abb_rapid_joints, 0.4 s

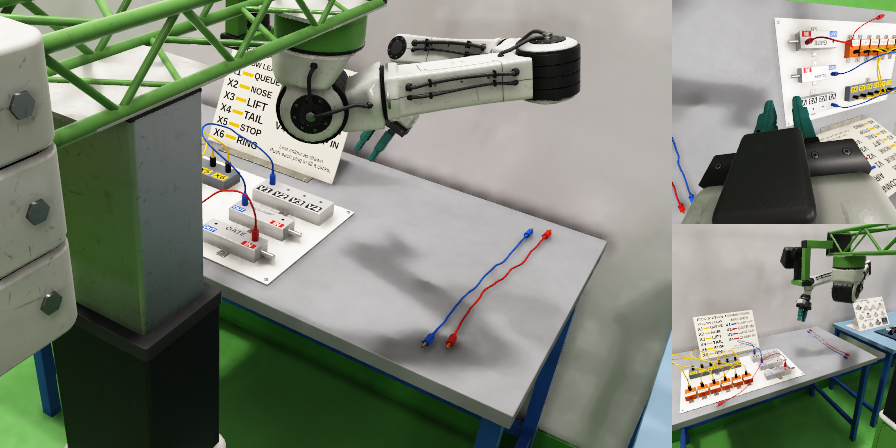R joints 64 103 -97 138 119 -61 -123, 644 47 1125, -28 37 -89, -7 91 40, 26. Torso joints 550. Base. Camera -638 -563 1813, 75 39 -53, 50 -86 8
MoveAbsJ [63.6,102.7,-96.7,138.3,118.6,-61.4,-123.3], vmax, fine, tool0;
g_MoveTo 25.6;
Set_torso [549.5];
Set_base [0.0,0.0,0.0];

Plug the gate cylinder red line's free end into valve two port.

MoveAbsJ [47.9,102.0,-92.0,138.8,121.1,-71.3,-138.5], vmax, fine, tool0;
Set_base [0.1,-0.1,0.0];
